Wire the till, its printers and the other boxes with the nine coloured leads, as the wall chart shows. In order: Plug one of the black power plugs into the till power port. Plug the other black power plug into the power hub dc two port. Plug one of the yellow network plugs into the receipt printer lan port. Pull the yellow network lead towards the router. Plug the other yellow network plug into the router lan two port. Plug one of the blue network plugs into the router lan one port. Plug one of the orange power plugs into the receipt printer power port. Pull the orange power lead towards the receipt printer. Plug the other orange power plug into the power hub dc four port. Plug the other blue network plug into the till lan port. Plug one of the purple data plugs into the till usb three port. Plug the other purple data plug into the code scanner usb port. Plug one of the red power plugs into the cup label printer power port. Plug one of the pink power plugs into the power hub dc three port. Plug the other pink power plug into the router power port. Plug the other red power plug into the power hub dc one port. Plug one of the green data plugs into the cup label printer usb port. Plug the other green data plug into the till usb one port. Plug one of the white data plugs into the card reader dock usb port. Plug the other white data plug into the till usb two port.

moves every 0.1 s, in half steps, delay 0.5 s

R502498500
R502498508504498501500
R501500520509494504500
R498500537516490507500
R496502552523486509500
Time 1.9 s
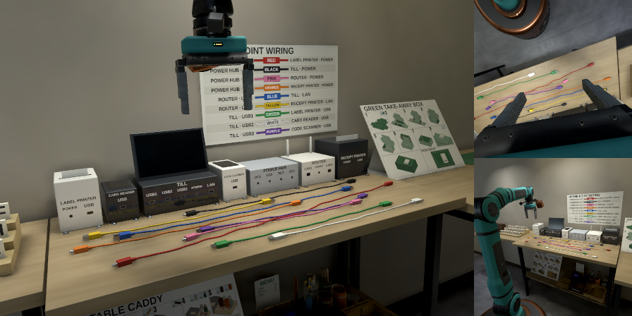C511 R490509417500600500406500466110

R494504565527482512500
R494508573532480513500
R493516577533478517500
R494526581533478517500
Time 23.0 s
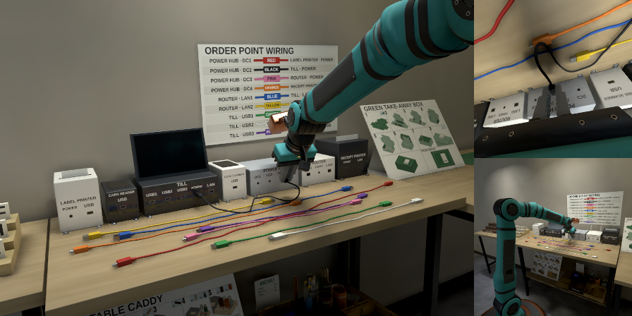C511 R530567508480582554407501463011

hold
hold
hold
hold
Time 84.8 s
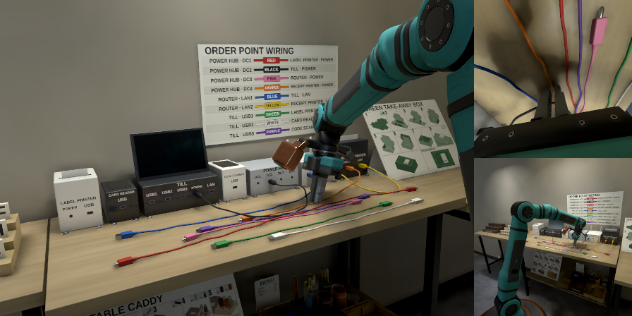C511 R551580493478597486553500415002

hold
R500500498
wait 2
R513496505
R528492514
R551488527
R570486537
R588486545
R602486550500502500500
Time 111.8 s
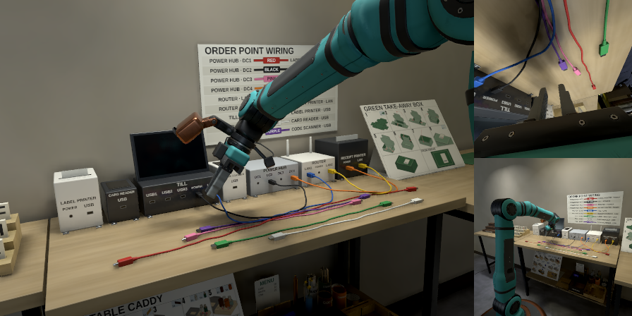C511 R480562459445582486525500403022

hold
hold
hold
hold
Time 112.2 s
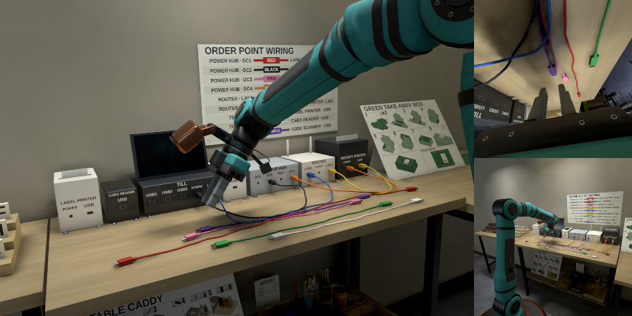C511 R479566452448582476542500409022

R497514497
R495530495500502500500
R493542496
R495546497
R498544499
R500542498
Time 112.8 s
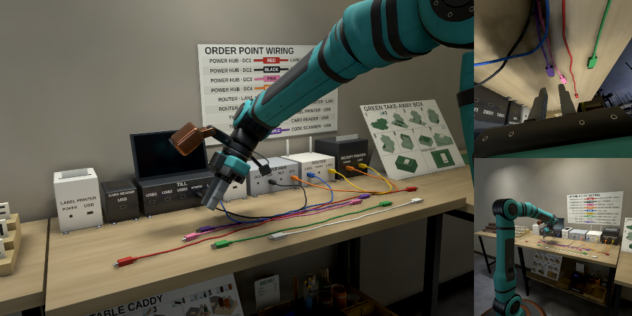C511 R479566451449582475544500410022

R501534498
R501524498
R502514500
hold
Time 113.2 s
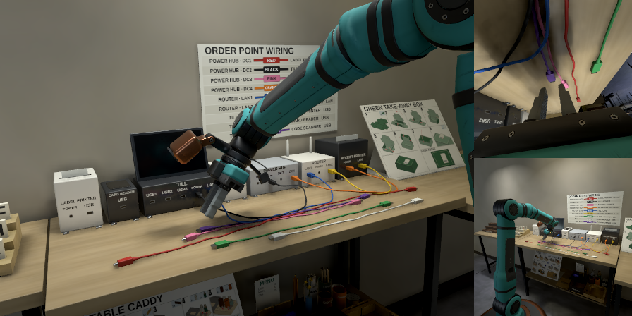C511 R478572451449582475544500410022

hold
R501502498500500500477
hold
hold
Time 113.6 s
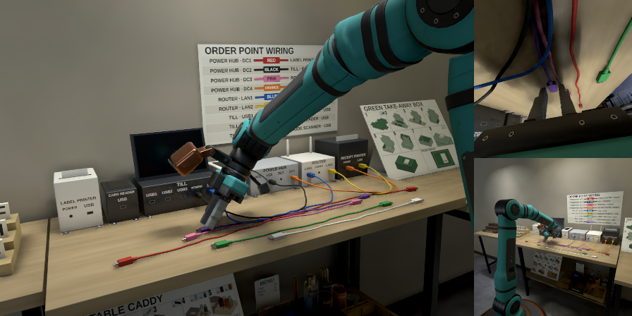C511 R478578451448582475543500410022

hold
hold
hold
R499484504500504500500
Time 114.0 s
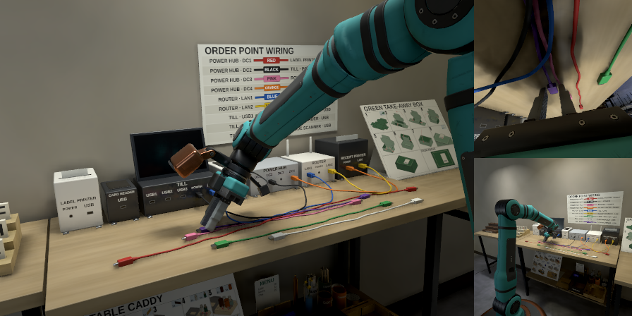C511 R478579451448582475543500410018

R496466509500508500500
R490442519502520500500
R487426525502530500500
R485424532502538501500
R485436534500544502500
R484456530500548502500
R487474525500550500500
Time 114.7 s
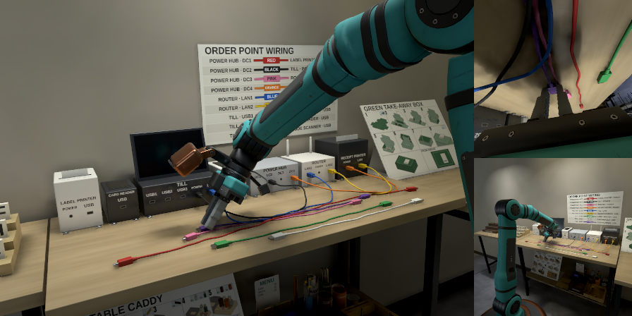C511 R477578451448582475542499409015

R490486519502550500500
R492490518502550500500
R491494516502550501500
R493494516500548502500
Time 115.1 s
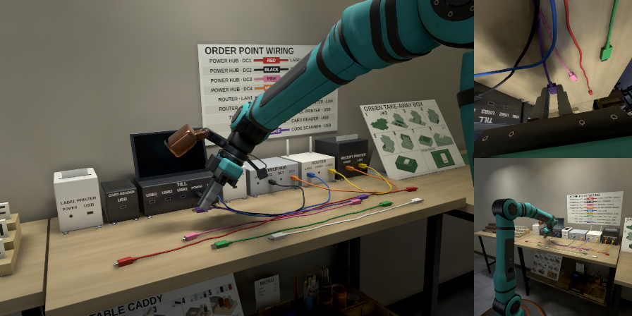C511 R475567456445582485525500403015

R493496516500548502500
R494494518500548500500
R494496518502550500500
R494496518502550500500
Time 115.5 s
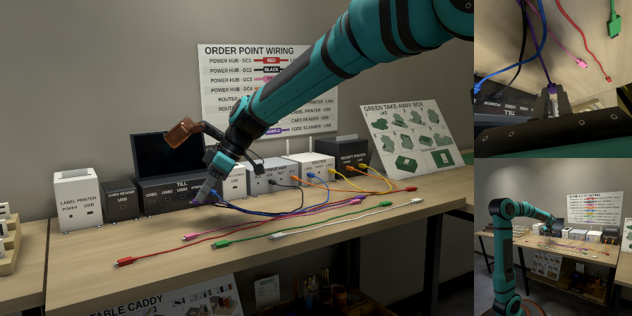C511 R473564460443582501498499400015

R493496516502550500500
R493494516502550500500
R495494515500550500500
R494496518500550500500
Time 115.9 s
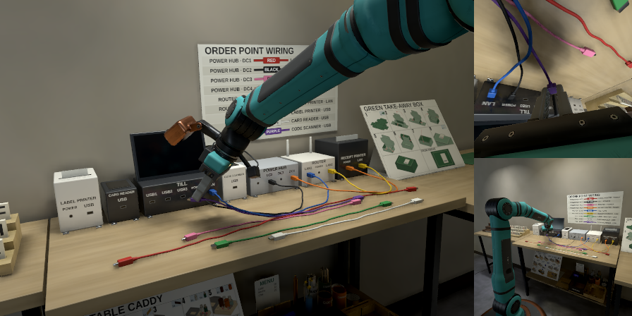C511 R472564462445582515472499404015

R492500520500550500500
R488508529502550500500
R482520539502548500500
R477532551502546500500
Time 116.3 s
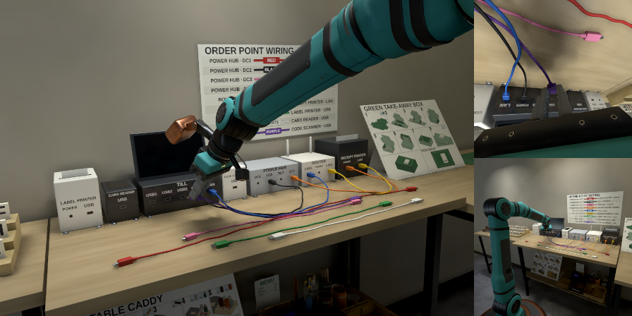C511 R470563465451582530447500415015

R474534555500540502500
R475530553500532502500
R483518541
R490508527502510500500
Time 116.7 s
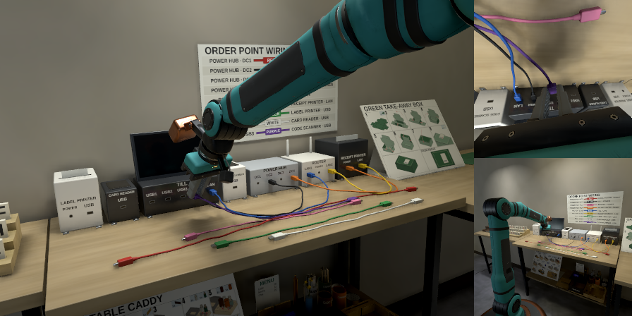C511 R469564469462582542426500433015

R495500513
hold
hold
hold
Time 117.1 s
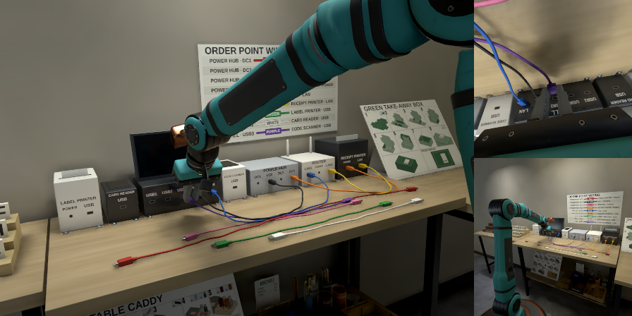C511 R465569477472582550413500451015

hold
R496496509498500500500
R492496520
R488496529496500499500
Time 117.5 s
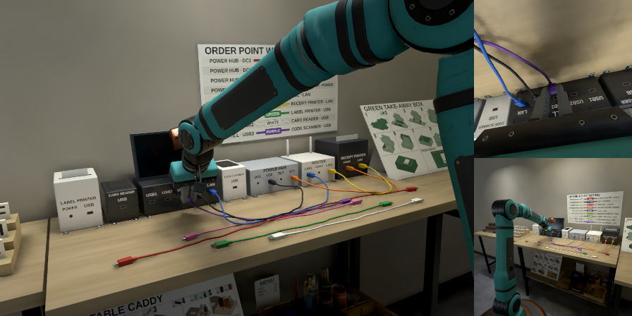C511 R463570480474582551411500455015

R487498532
R488498529
R488498527
R491500523
R490500521
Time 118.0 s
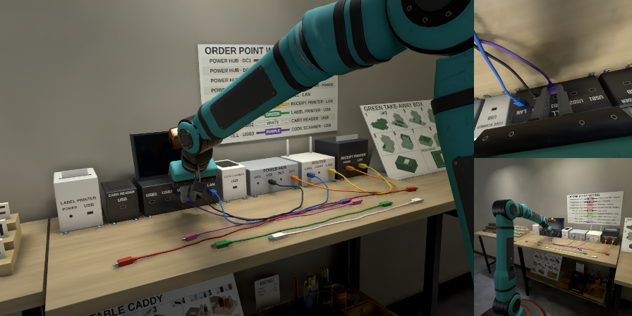C511 R463570481474582551411500455015

R492500518
hold
hold
hold
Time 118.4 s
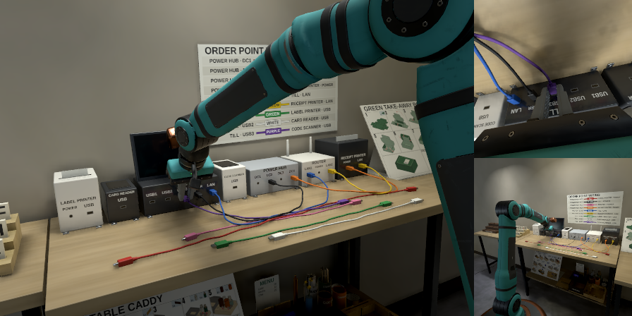C511 R460570486475583550411500455015

R494500512
R493502514505500503500
hold
R493502516
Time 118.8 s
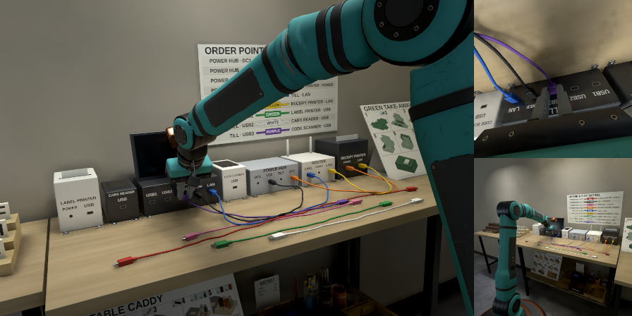C511 R460570488476584549411500455015

hold
hold
R496500509
R499498504
R500498500
R501496498
R503496497
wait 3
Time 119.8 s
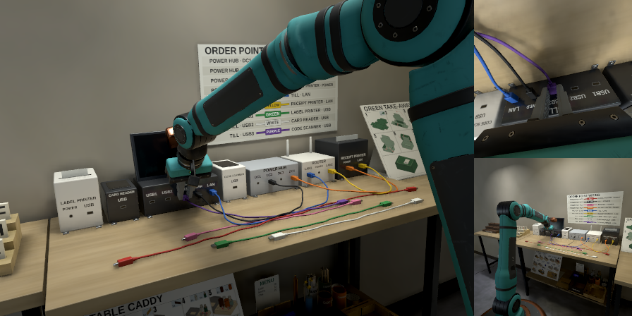C511 R460570488476584548411500455015

hold
hold
R503494495
hold
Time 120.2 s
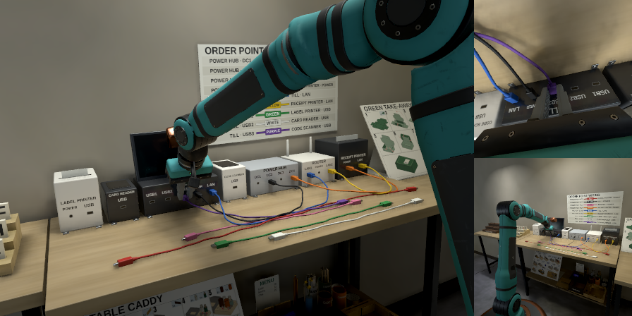C511 R460570488475583550411500455015

hold
R503494495500500500514
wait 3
R507490494500502500500
R518474481500504500500
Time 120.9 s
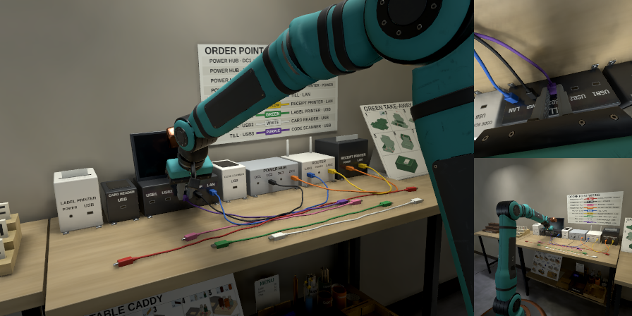C511 R460570488475583550411500455015

R538456469500512500493
R560446457502522501500
R583450460502534501500
R604462470502542501500
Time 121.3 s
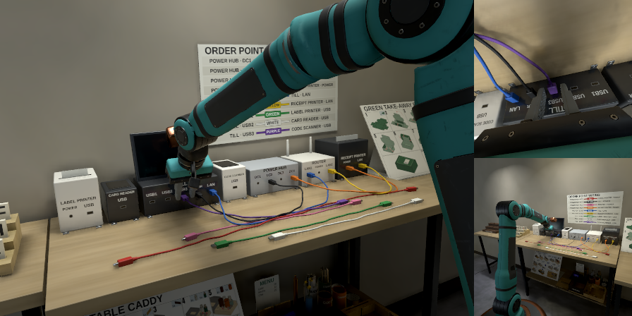C511 R460570487475583550411500455029

R616476488500548500500
R625488500500550500500
R629494507500552500500
R630498511500552498500
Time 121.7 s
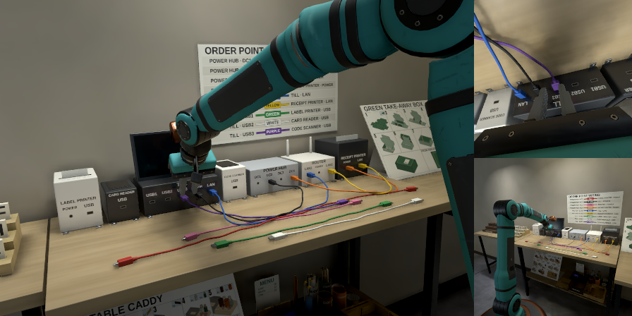C511 R464565483477583552408500460022

R632498511500552498500
R630498513500552498500
R630500513500552498500
R630500511500552498500
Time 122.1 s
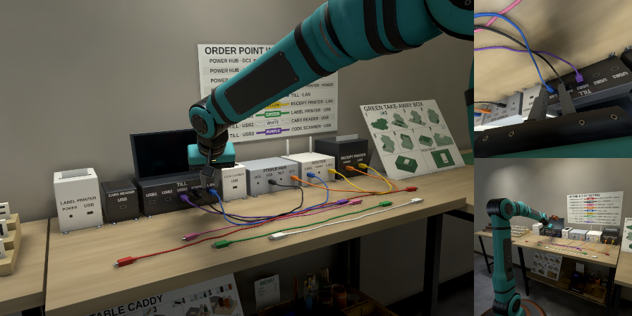C511 R481561480489582556402499483022

R630500513500550498500
R630498511500550498500
R632498513501552498500
R632498511500552498500
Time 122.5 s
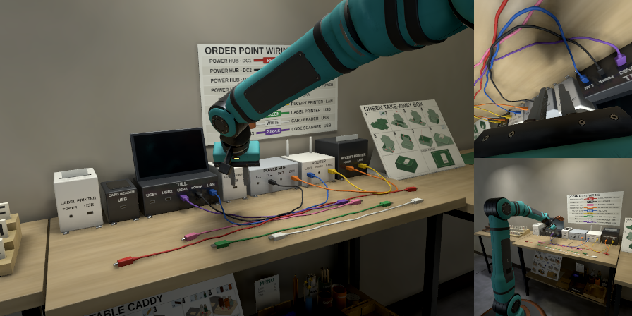C511 R501561482505582557401499510022

R630500511500552498500
R630500511500552498500
R628502512500552498500
R625504510500550498500
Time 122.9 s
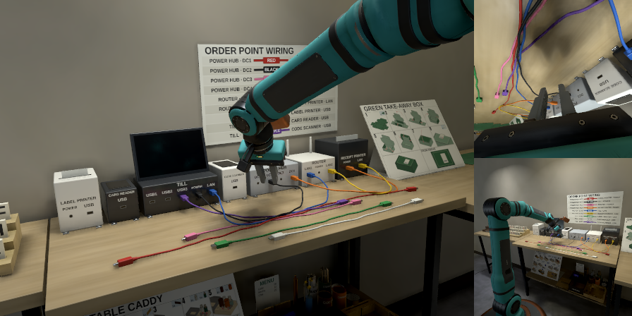C511 R521561485520582553407499537022

R617510510500548498500
R605520509500546498500
R584526507500538498500
R559528505500530498500
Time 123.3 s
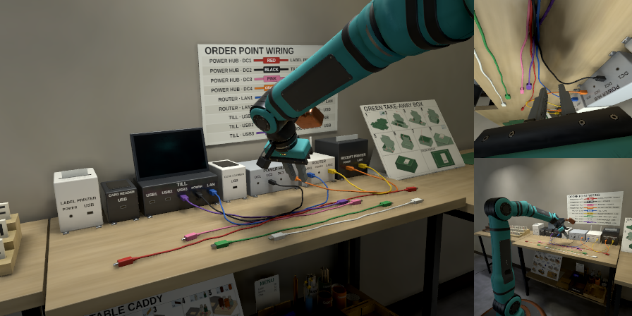C511 R541561487535582545421500561022

R535520502
R518510498500510500500
R508504498
hold
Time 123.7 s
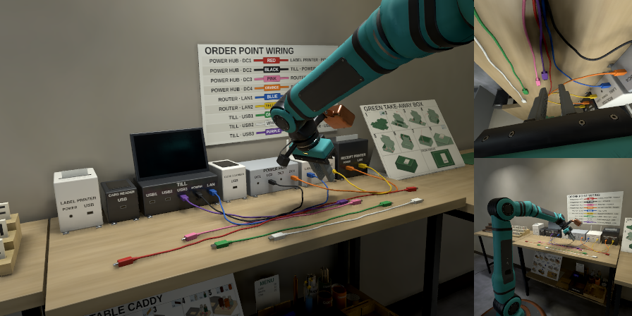C511 R560562489545582534440500580022

hold
hold
hold
hold
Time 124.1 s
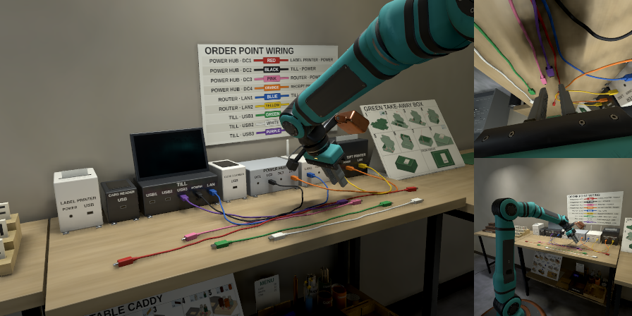C511 R568566489550582528451500587022

R498498499
R498500499
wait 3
R502512501
R507526503
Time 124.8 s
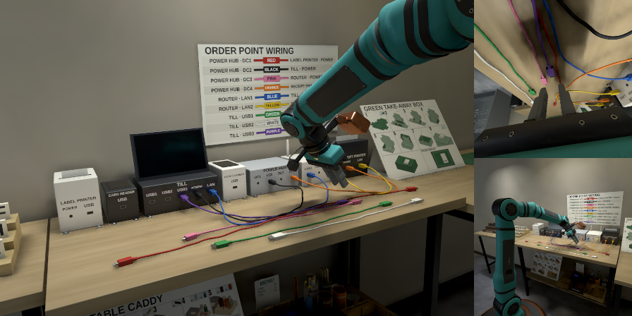C511 R568567489550582527452500588022

R507538503
R507542503
R504542499502500500500
R501540498
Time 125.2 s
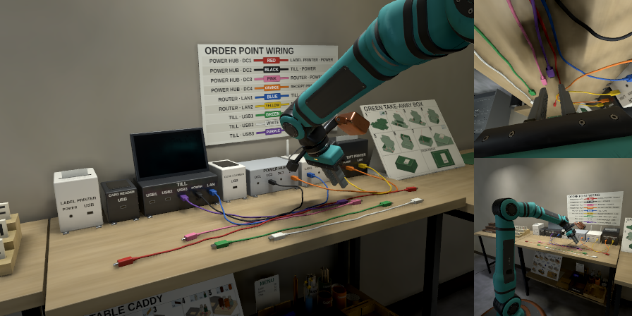C511 R568567489550582527452500588022

R500534498
R500524498
R500514500
hold
